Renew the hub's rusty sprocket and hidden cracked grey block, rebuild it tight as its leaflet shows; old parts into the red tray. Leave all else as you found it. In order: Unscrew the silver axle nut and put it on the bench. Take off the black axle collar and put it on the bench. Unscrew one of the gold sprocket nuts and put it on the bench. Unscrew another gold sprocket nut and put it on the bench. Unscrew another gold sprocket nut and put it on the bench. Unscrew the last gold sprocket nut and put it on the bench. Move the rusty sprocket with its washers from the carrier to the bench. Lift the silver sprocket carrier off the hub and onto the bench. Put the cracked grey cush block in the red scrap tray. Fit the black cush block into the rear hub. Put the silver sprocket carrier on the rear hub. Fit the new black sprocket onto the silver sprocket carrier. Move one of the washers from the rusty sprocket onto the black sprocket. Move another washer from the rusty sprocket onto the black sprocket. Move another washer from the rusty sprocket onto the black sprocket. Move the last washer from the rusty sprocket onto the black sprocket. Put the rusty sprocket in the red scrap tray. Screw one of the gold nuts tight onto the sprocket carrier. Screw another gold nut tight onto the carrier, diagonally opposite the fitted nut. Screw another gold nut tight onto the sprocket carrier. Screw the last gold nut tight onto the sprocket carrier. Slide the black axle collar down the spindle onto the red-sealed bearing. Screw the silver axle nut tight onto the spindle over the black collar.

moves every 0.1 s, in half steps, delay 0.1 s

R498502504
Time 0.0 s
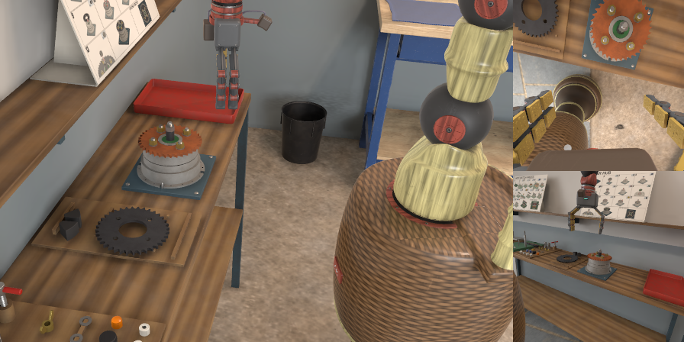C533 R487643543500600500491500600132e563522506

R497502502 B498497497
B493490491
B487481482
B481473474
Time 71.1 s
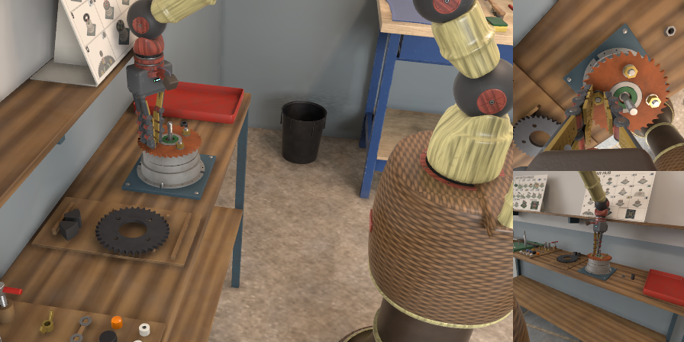C533 R446674549500600500551500586016e533557543

R497502502500404500500
R497500502500438500500
R497496502
hold
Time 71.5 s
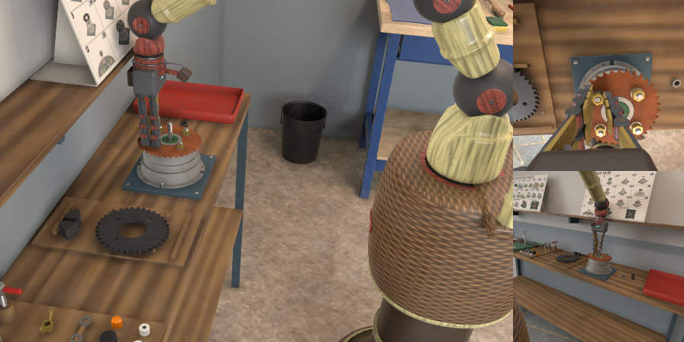C533 R446674549500600500516500599016e534557543

hold
hold
R499502503500500500500
hold
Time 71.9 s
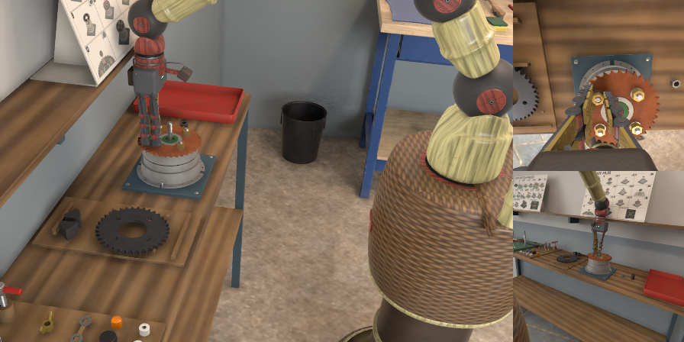C533 R446674549500600500516500599016e534556543

hold
R498504504
R498502504500500500500
hold
hold
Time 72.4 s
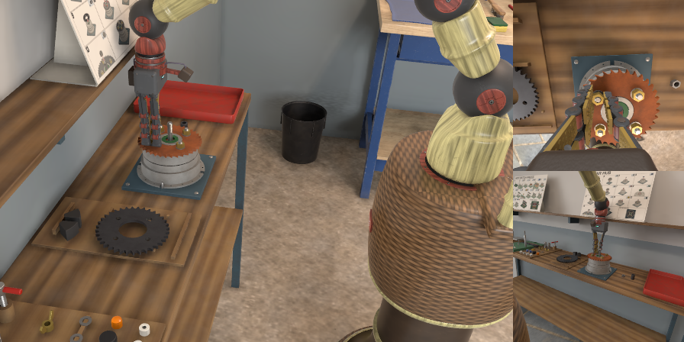C533 R446674549499600500516501599016e534556543

hold
R497500502501500497510
R494498501501500497508
hold
R494498501502508499500
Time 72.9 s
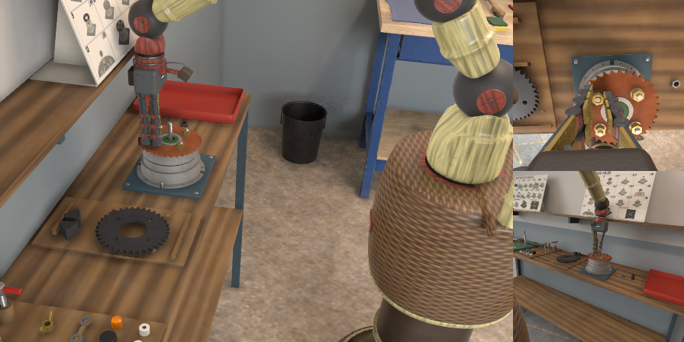C533 R446674549500600500516500599017e534557543

R496500500500544500500
R497506502499582498500
R498510504499600498500
R495508503499604498500
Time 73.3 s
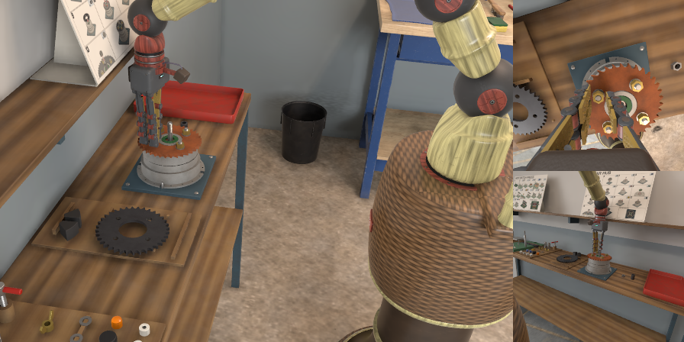C533 R446673549500600500555500584024e534557542

R494508506499604498500
R492508510495604496500
R488508512492606495500
R490508511491608493500
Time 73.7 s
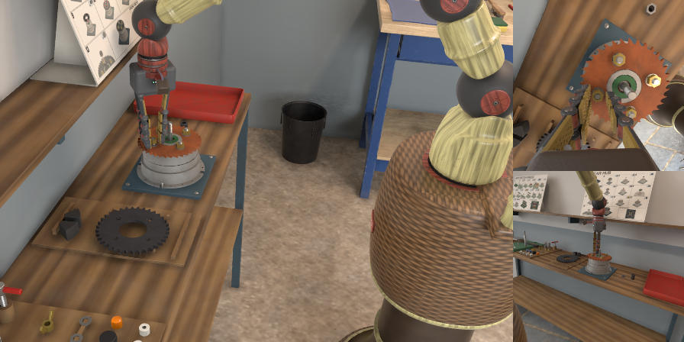C533 R447674548497600503597502522024e535556542

R494508506490606492500
R497506502491598493487
R500504500494560494500
R499502498496520498500
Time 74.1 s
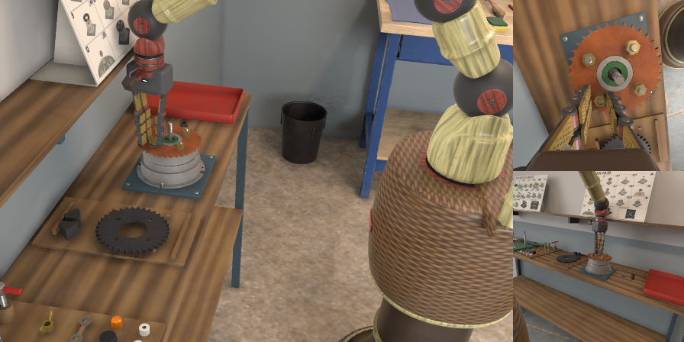C533 R446674549500600500586500449024e533557543

R499504498499504498500
R497506502500494500500
R498506504500456500500
R496504505500418500500
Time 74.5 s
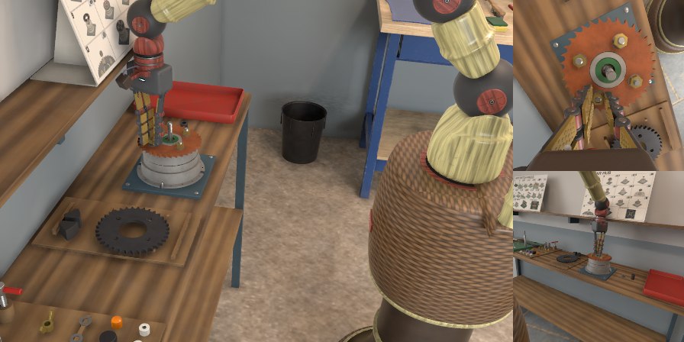C533 R446674548500600499588499453017e533557543

R495504503500400500500
R495504503500396500493
R497504502500396500504
R497504502500396500500
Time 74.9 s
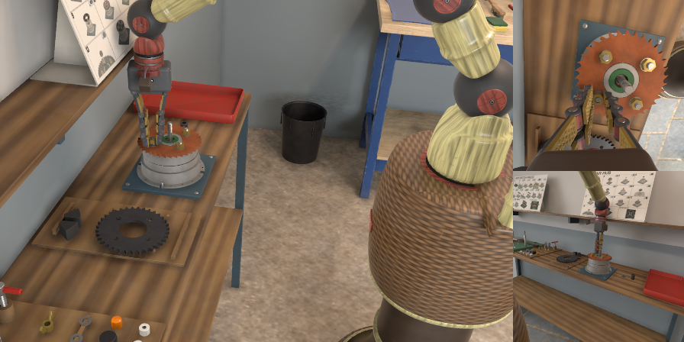C533 R446674549500600499594500535016e533557543

R497504502502396499500
R497506502502396499500
R497506502500398500500
R497504502499404498500
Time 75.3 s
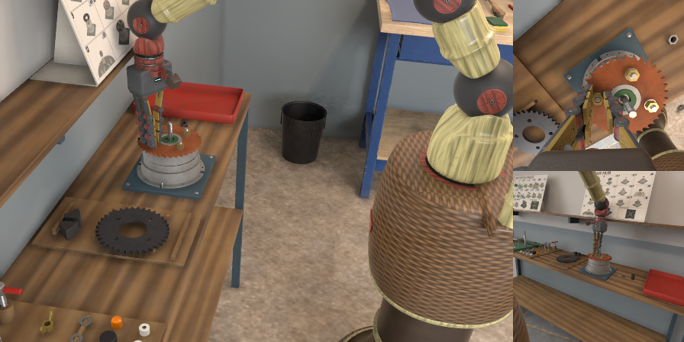C533 R446674549500600500550500586016e534557542

R497502502499440498500
R497498502
R497498502500498500500
hold
